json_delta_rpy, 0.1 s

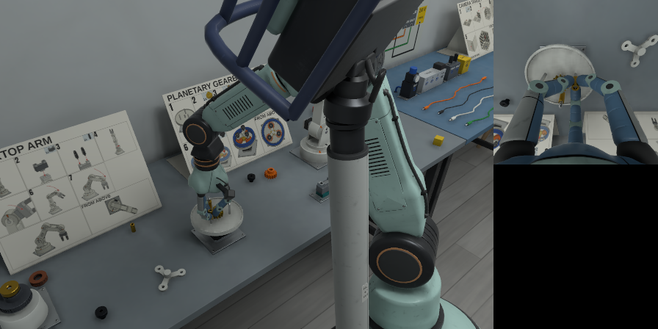R 380 186 891, 1 1 -100, 49 87 1, 7, tips 0 -12 146, 10 5 146, -10 6 146. Base. Camera -298 575 1586, 65 -49 -58, -61 -80 -1

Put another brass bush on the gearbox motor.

{"arm": {"position": {"x": 0.0, "y": 0.0, "z": -3.2}, "grip": 0.00}}
